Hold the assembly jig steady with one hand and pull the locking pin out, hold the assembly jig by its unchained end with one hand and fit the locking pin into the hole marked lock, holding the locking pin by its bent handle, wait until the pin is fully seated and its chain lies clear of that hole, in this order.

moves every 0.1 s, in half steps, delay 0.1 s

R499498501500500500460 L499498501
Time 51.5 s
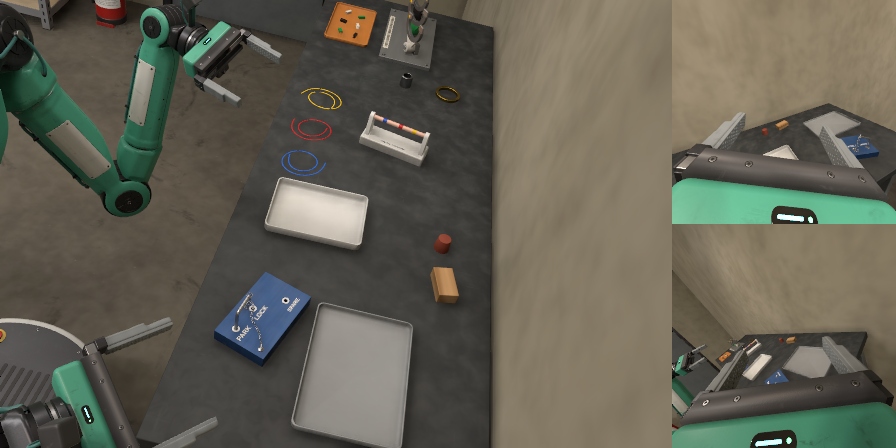C545 R487658342581506559554533422110e384725294 L494663493586507449449532420110e425746499

R499502507497498500460 L500502497501502501500
R499508516496496501460 L503510489503508503500
R500518525493494501464 L510522476506516506500
R503528540489490503500 L515534462510524510500
R505536549484488504500 L518542453513530510500
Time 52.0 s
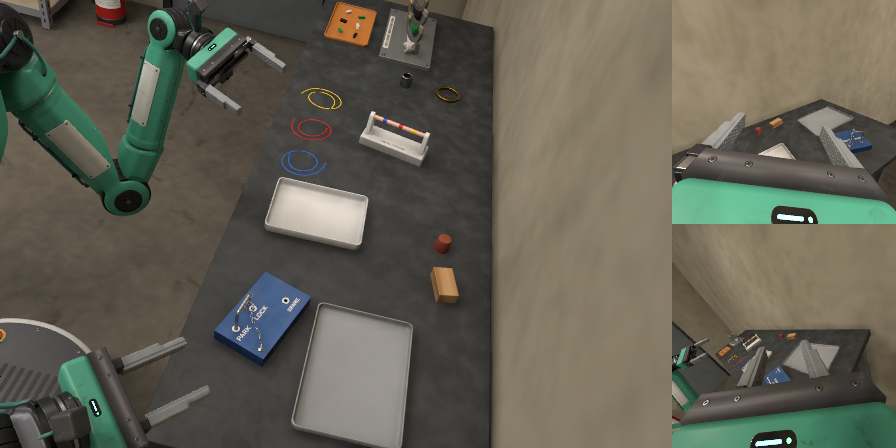C545 R488661346578510561556530423050e385725294 L496667488581512442442533426110e425747500

R505538552483486503500 L521544450514532511500
R503538554483486503500 L520544449513534513500
R503538554482486504500 L518546450513534513500
R503540554483486506500 L518546450514532511500
R503538554483486506500 L518544450514532511500e514484534
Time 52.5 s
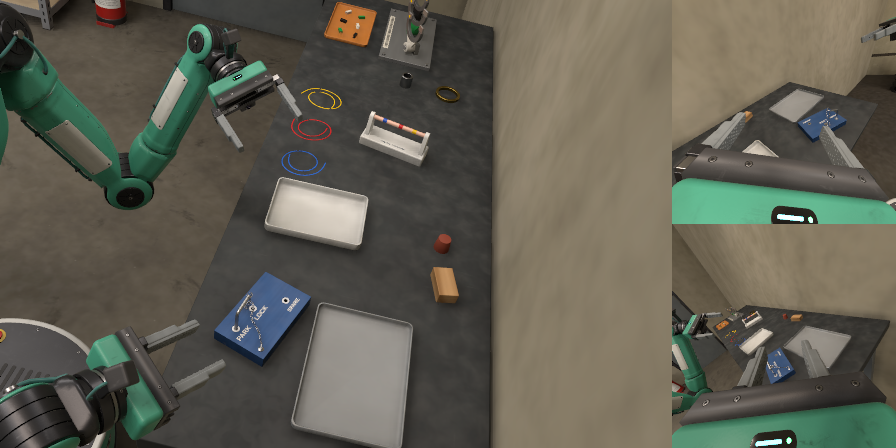C545 R490672361569523568565520427050e390724295 L502680474557529423419533452110e427745503

R503540554482486504500 L520542452513534513500e519480544
R503538554483486503500 L520544455513534513500e524476535
R503540551484486504500 L518544453513532513500e526470539
R503538551483486506500 L518544453514532511500e531466539
R503538551482486504500 L518544453514532511500e537462537
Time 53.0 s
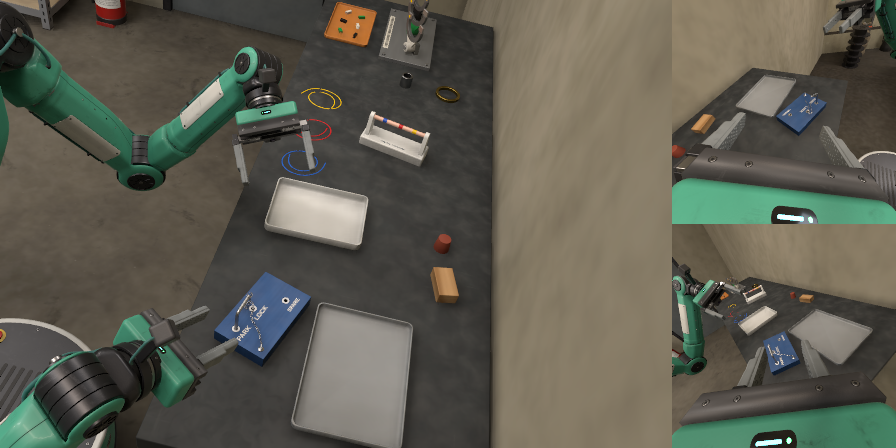C545 R492684375559538572574512434050e397723298 L508693460526545414405526485110e432739512

R505540549483488503500 L520542455513532513500e543462517
R503538551484488504500 L518542456513532513500e547458507
R502538549483486506500 L517542455514534511500e550454504
R503538551482486504500 L518542456514534511500e554450500
R503540551483486503500 L518540456514532511500e555444498
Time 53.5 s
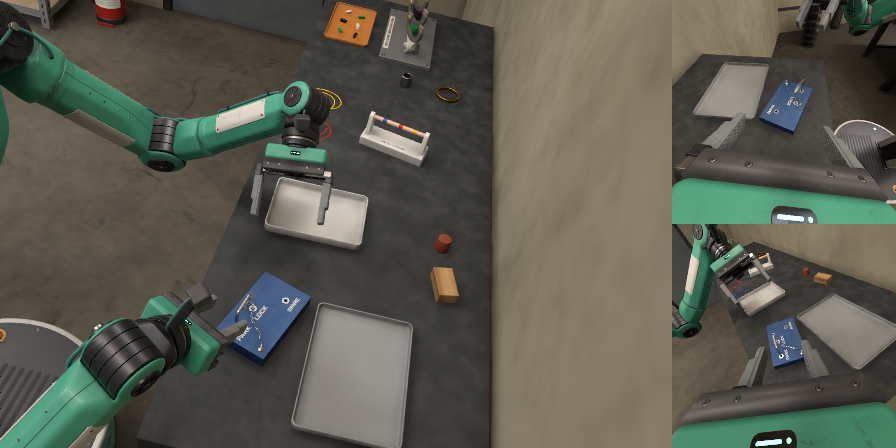C545 R493696390547552571581505442050e407722304 L514706447492557418403515519110e444728517

R503538548484486504500 L518540456514530511500e557440494
R502536544484488504500 L518538459511530511500e555436487
R500528537486490503500 L515530470509524508500e547448479
R500518525490492501500 L511518480507516504500
R497508514 L503508489506508503500
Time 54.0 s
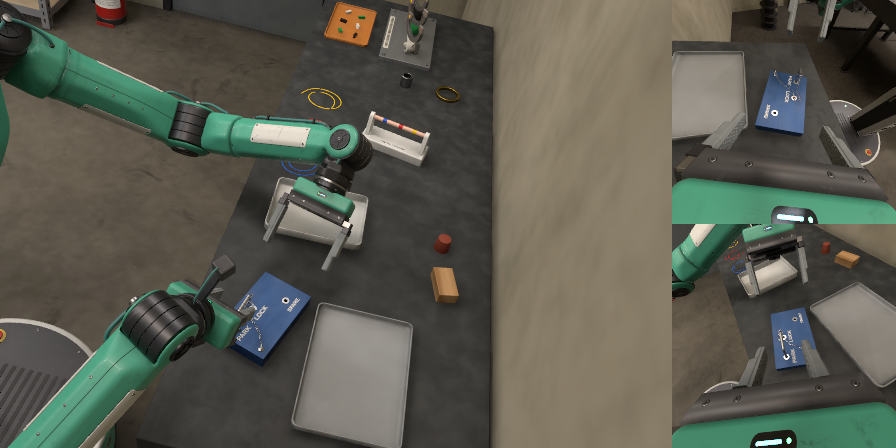C545 R495706402537564568587500451050e415720311 L519717437465563431411501546110e458713515

L499502493
hold
L497498500
R500498500
hold
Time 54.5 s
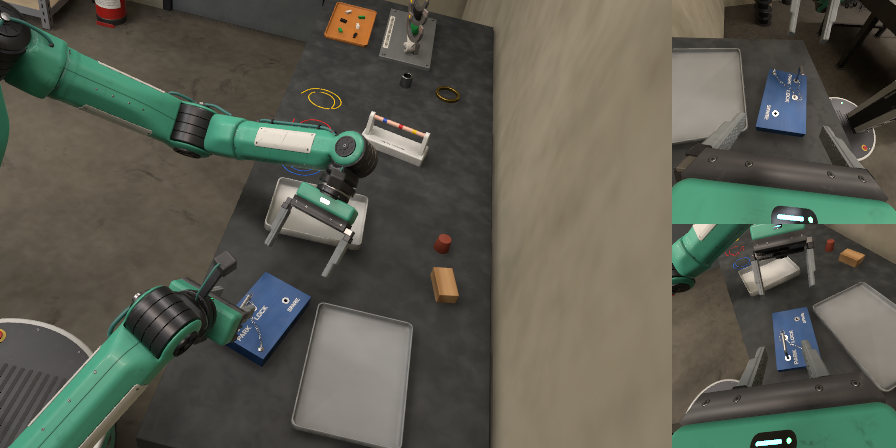C545 R495706403537564567588500452050e417720312 L519717435463564433412500548110e460711512

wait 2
R497498500
L496496501
R496498499
hold
R497498500
hold
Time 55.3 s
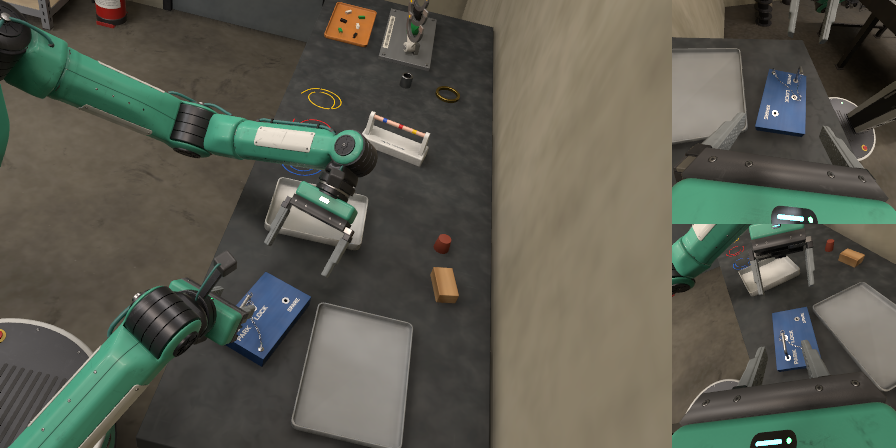C545 R495706403537564567588500452050e417720312 L519717436463564433412500548110e460712512

L497500497
L493506490
L487516482
L481530470
L479542462499500499500
L477546461
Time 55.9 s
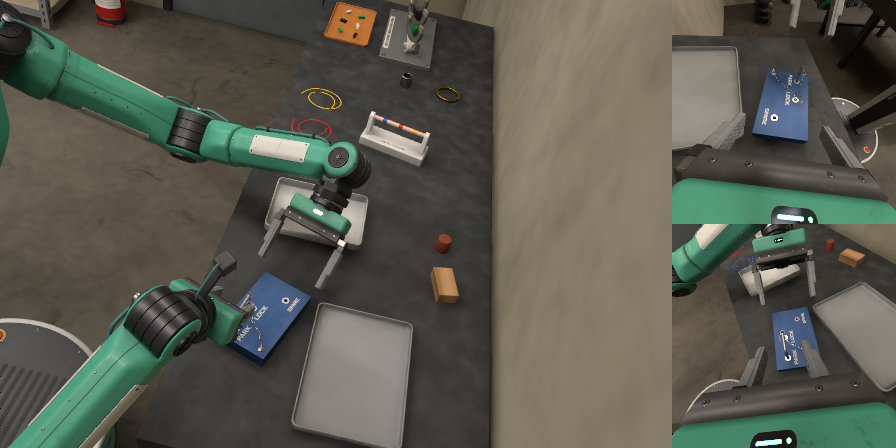C545 R495706403537564567588500452050e417720312 L516723431463564433412500548110e458714511

L480542463
L484536473
L487528482
L491520489
L496512493500498500500
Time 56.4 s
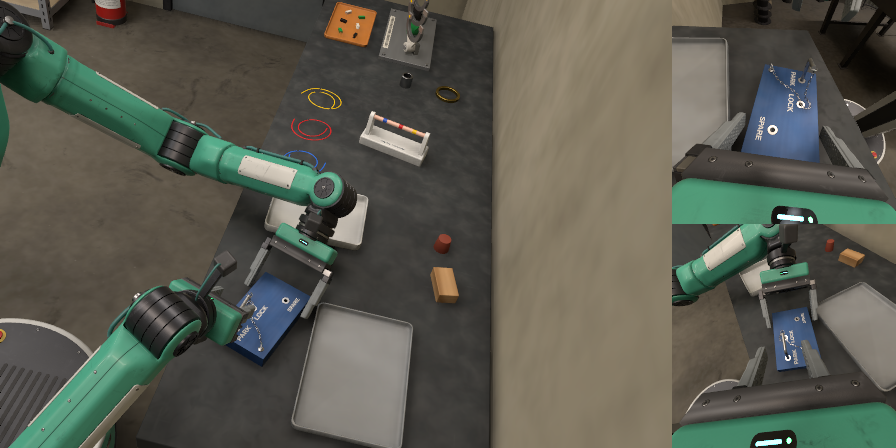C545 R495706403537564567588500452050e417720312 L512733423463564433412500548110e455720508

L497504497
hold
hold
L497498500500500500460
L497498500500500500460
L497498500500500500460
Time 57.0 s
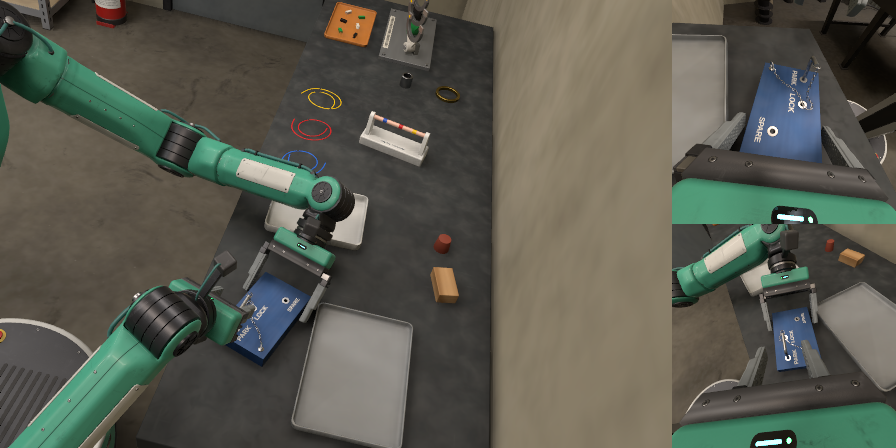C545 R495706403537564567588500452050e417720312 L512734422464564432412500547106e454721507

L499498501500500500490
L499498501500500500490
L499498501500500500490
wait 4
R500504506500500500478
R501514510
R504526518
R507536524
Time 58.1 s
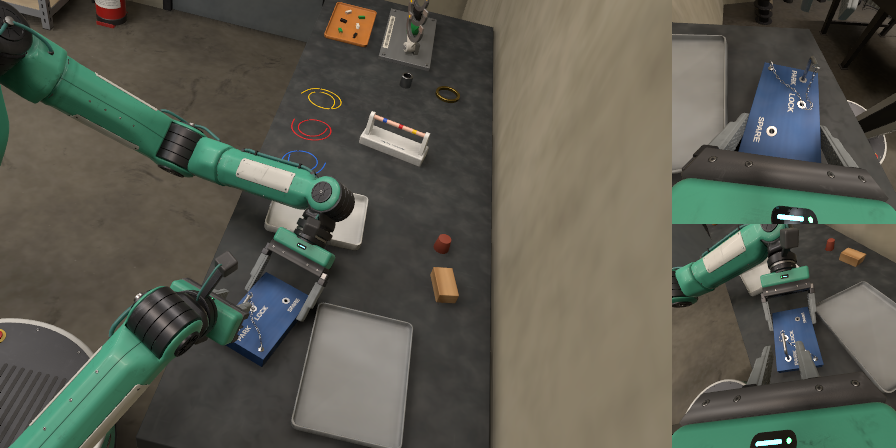C545 R495708403537564567588500452028e417721313 L512734422464564432412500547100e454721507

R509536525500498500500
R509532525
R507526524 L499504501
R509520520 L499512501
R507514513 L500518500
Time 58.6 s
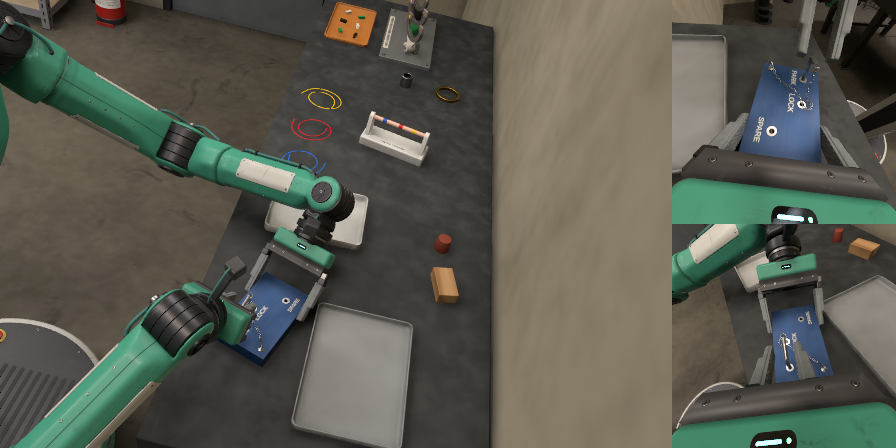C545 R498717410536564568588500453028e417724318 L512734422464564432412500547100e454721507

R504508510 L500524500
hold
L499524501
hold
R501498501500500500472
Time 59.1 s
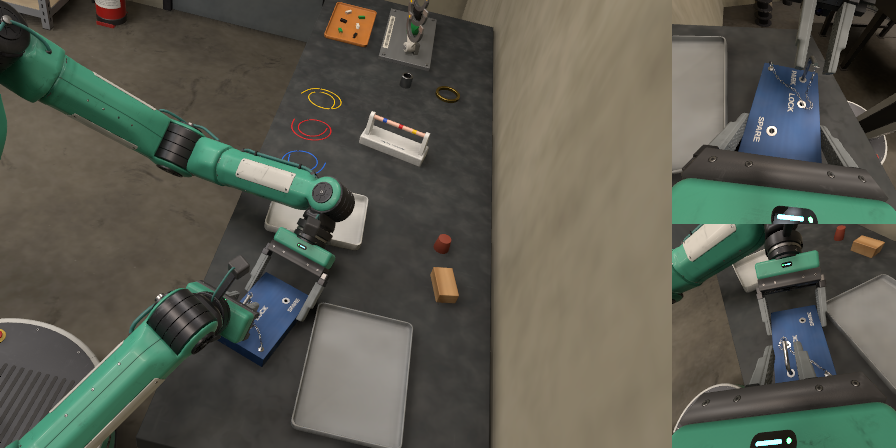C545 R499719412536564568588500453028e417725320 L512735422464563432412500547100e454721507

hold
hold
R499500501
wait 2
R499496501 L500524500
R499492501499500501500
R499484501e507498507
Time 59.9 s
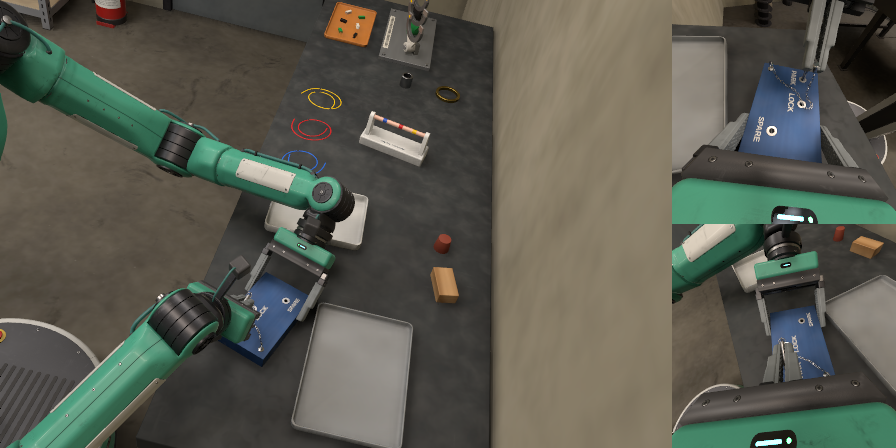C545 R499719412536564568588500453004e417725320 L512735422463563432412500547100e454721507

R499474501
R499468501
R499468501
R500478500
R501484501
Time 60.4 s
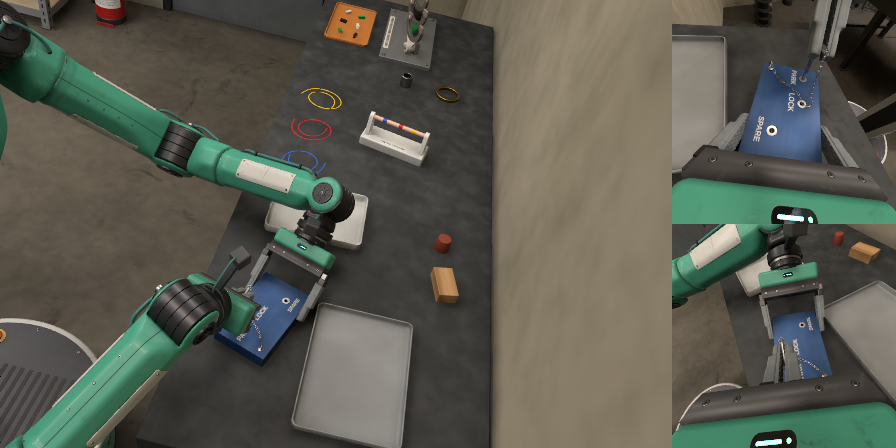C545 R499714412536565567588500453004e420723320 L512735422463563432412500548100e454721507

R501490501
hold
hold
hold
hold
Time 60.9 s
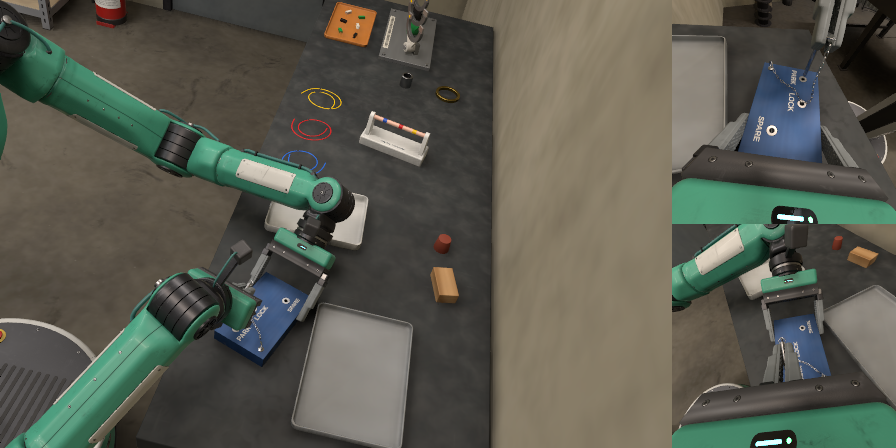C545 R499712413536565567588500453004e421722320 L512735422463563432412500548100e454721507

hold
R503502500
hold
R501502499
hold
hold
